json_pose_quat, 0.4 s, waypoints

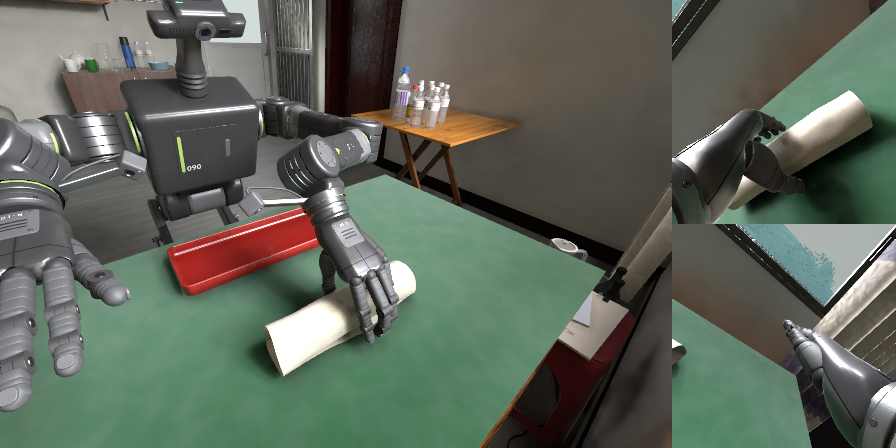R 706 -277 128, 51 0 -86, 86 0 51, 28, tips 56 104 75, 26 140 101, 4 153 102, -18 145 97, -40 123 85. L 734 3 25, 14 0 -99, -99 1 -14, 83, tips 15 2 125, 21 -96 127, 4 -97 126, -13 -97 122, -27 -92 108. Base. Camera 961 -208 368, -67 53 -53, 60 80 3
{"right": {"position": [0.706, -0.277, 0.128], "rotation": [0.187, 0.683, 0.680, 0.188], "gripper": 0.028, "thumb": [0.056, 0.104, 0.075], "index": [0.026, 0.140, 0.101], "middle": [0.004, 0.153, 0.102], "ring": [-0.018, 0.145, 0.097], "little": [-0.040, 0.123, 0.085]}, "left": {"position": [0.734, 0.003, 0.025], "rotation": [0.049, -0.702, 0.709, -0.048], "gripper": 0.083, "thumb": [0.015, 0.002, 0.125], "index": [0.021, -0.096, 0.127], "middle": [0.004, -0.097, 0.126], "ring": [-0.013, -0.097, 0.122], "little": [-0.027, -0.092, 0.108]}, "base": [0.000, 0.000, 0.000]}

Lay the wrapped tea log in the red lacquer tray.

{"right": {"index": [0.026, 0.143, 0.097]}, "left": {"position": [0.734, 0.003, 0.026], "gripper": 0.049, "thumb": [0.015, -0.017, 0.125], "index": [0.021, -0.082, 0.126], "middle": [0.004, -0.077, 0.126], "ring": [-0.013, -0.077, 0.122], "little": [-0.028, -0.078, 0.110]}}
